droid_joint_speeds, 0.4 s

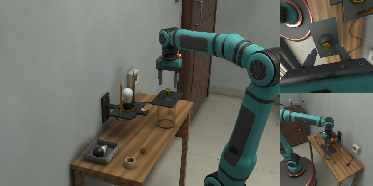R joints 53 -17 115 0 81 55, 316 -336 962, 0 0 -100, 95 -31 0, 64. Camera 335 1326 1662, 6 -91 -41, -100 -7 1

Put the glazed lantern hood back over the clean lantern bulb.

[-0.01, 0.02, 0.17, 0.00, -0.18, -0.01, 0.51]
